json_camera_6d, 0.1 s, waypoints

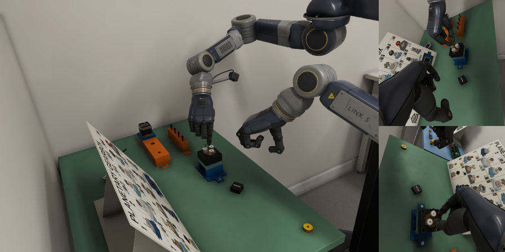R 61 41 938, 9 87 48, -7 48 -87, 0, tips 15 35 125, 16 56 126, 6 43 67, -10 41 60, -22 40 54. L 180 64 772, 9 88 47, 87 16 -46, 27, tips 16 -18 107, 16 -76 108, 6 -44 74, -10 -40 66, -22 -39 60. Base. Camera 607, -9 -88 -47
{"right": {"position": [0.061, 0.041, 0.938], "rotation": [0.994, -0.048, -0.103, -0.067, 0.485, -0.872], "gripper": 0.000, "thumb": [0.015, 0.035, 0.125], "index": [0.016, 0.056, 0.126], "middle": [0.006, 0.043, 0.067], "ring": [-0.010, 0.041, 0.060], "little": [-0.022, 0.040, 0.054]}, "left": {"position": [0.180, 0.064, 0.772], "rotation": [0.484, -0.452, 0.749, 0.871, 0.164, -0.463], "gripper": 0.027, "thumb": [0.016, -0.018, 0.107], "index": [0.016, -0.076, 0.108], "middle": [0.006, -0.044, 0.074], "ring": [-0.010, -0.040, 0.066], "little": [-0.022, -0.039, 0.060]}, "base": [0.000, 0.000, 0.000]}

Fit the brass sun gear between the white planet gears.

{"right": {"position": [0.060, 0.050, 0.941], "rotation": [0.994, -0.042, -0.102, -0.069, 0.483, -0.873], "gripper": 0.000, "thumb": [0.015, 0.042, 0.123], "index": [0.017, 0.049, 0.124], "middle": [0.006, 0.043, 0.067], "ring": [-0.010, 0.040, 0.061], "little": [-0.021, 0.040, 0.054]}, "left": {"position": [0.181, 0.063, 0.772], "rotation": [0.474, -0.450, 0.757, 0.877, 0.157, -0.455], "gripper": 0.028, "thumb": [0.016, -0.018, 0.107], "index": [0.016, -0.076, 0.108], "middle": [0.006, -0.044, 0.074], "ring": [-0.010, -0.040, 0.066], "little": [-0.021, -0.039, 0.060]}, "base": [0.000, 0.000, 0.000]}
